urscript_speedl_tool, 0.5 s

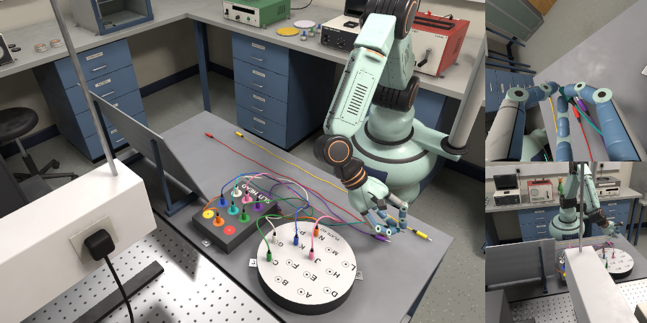R 340 689 575, 61 72 -33, -72 68 16, 14, tips 0 -23 146, 10 0 142, -12 0 144. Base. Camera 766, -3 63 78, 100 4 0

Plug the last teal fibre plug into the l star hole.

speedl(in_tool([0.071, -0.002, -0.085, -0.84, -0.14, -0.66]), a=5)
rq_move(255)
set_thumb([0.000, 0.000, 0.000])
set_index([0.000, 0.000, 0.000])
set_middle([0.000, 0.000, 0.000])
set_base([0.000, 0.000, 0.000])
